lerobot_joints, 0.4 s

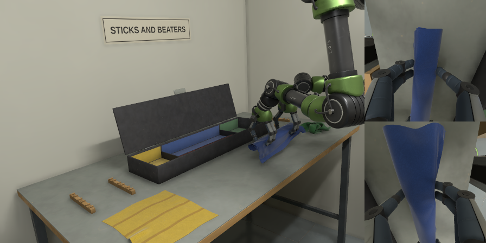R joints -32 -22 122 -22 -66 -144, 355 -96 893, 0 0 -100, -100 1 0, 53, tips 0 -47 145, 12 23 147, -12 23 147. L joints -28 -22 121 -19 -64 -150, 365 106 894, 0 0 -100, 100 0 0, 41, tips 0 30 145, 12 -28 147, -12 -29 147. Torso joints 716. Base. Camera -285 1156 1295, 72 -66 -24, -69 -72 -8
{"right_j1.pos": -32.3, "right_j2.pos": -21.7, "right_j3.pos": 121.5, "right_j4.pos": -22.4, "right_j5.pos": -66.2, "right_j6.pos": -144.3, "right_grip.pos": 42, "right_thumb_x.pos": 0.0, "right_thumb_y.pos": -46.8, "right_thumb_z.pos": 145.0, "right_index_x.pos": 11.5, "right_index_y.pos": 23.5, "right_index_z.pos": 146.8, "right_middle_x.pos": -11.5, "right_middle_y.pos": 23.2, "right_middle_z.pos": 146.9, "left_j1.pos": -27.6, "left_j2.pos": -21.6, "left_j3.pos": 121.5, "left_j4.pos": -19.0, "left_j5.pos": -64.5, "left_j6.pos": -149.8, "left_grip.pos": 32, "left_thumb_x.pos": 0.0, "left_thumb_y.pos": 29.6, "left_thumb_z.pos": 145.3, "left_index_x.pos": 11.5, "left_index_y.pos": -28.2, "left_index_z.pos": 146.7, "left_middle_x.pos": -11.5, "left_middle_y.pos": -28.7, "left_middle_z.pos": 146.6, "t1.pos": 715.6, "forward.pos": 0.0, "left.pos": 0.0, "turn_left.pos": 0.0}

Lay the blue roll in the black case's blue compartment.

{"right_j1.pos": -31.6, "right_j2.pos": -22.0, "right_j3.pos": 121.7, "right_j4.pos": -21.8, "right_j5.pos": -65.7, "right_j6.pos": -145.1, "right_grip.pos": 30, "right_thumb_x.pos": 0.0, "right_thumb_y.pos": -35.8, "right_thumb_z.pos": 144.5, "right_index_x.pos": 11.5, "right_index_y.pos": 14.2, "right_index_z.pos": 143.9, "right_middle_x.pos": -11.5, "right_middle_y.pos": 14.6, "right_middle_z.pos": 143.9, "left_j1.pos": -28.3, "left_j2.pos": -21.3, "left_j3.pos": 121.4, "left_j4.pos": -19.6, "left_j5.pos": -64.9, "left_j6.pos": -149.1, "left_grip.pos": 21, "left_thumb_x.pos": 0.0, "left_thumb_y.pos": 18.7, "left_thumb_z.pos": 142.7, "left_index_x.pos": 11.5, "left_index_y.pos": -19.5, "left_index_z.pos": 144.9, "left_middle_x.pos": -11.5, "left_middle_y.pos": -20.3, "left_middle_z.pos": 144.8, "t1.pos": 715.7, "forward.pos": 0.0, "left.pos": 100.4, "turn_left.pos": -0.2}
